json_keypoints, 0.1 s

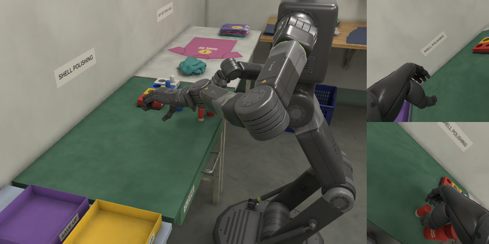R 355 -70 838, 7 1 -100, 99 12 7, 42, tips 15 18 124, 21 75 126, 4 76 125, -12 75 122, -27 78 109. L 424 256 982, 47 -12 -87, -84 22 -49, 51, tips 15 -14 124, 21 -80 126, 4 -79 126, -12 -80 121, -28 -82 109. Base. Camera 11 1246 1553, 27 -83 -50, -95 -30 -1
{"right": {"points": [346.5, -70.9, 957.8, 324.6, -73.6, 835.8, 386.1, -66.4, 840.4], "thumb": [15.2, 18.2, 124.5], "index": [21.4, 74.8, 125.8], "middle": [3.7, 75.6, 125.1], "ring": [-12.3, 75.4, 121.9], "little": [-27.0, 78.0, 109.3]}, "left": {"points": [367.0, 270.3, 1086.6, 393.8, 263.9, 964.6, 453.7, 248.3, 999.2], "thumb": [15.1, -13.8, 124.4], "index": [21.1, -80.0, 125.9], "middle": [4.0, -79.5, 125.6], "ring": [-12.3, -80.2, 121.4], "little": [-27.7, -81.8, 109.0]}, "base": [0.0, 0.0, 0.000]}

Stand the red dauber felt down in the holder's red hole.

{"right": {"points": [346.1, -70.8, 953.9, 324.2, -73.5, 831.9, 385.6, -66.4, 836.5], "thumb": [15.3, 18.3, 124.5], "index": [21.3, 74.9, 125.8], "middle": [3.7, 75.6, 125.0], "ring": [-12.3, 75.5, 121.8], "little": [-27.1, 78.1, 109.3]}, "left": {"points": [367.0, 270.3, 1086.6, 393.9, 263.9, 964.6, 453.7, 248.3, 999.1], "thumb": [15.2, -13.2, 124.3], "index": [21.1, -79.9, 125.9], "middle": [3.9, -79.9, 125.7], "ring": [-12.3, -80.9, 121.4], "little": [-27.4, -81.8, 109.3]}}
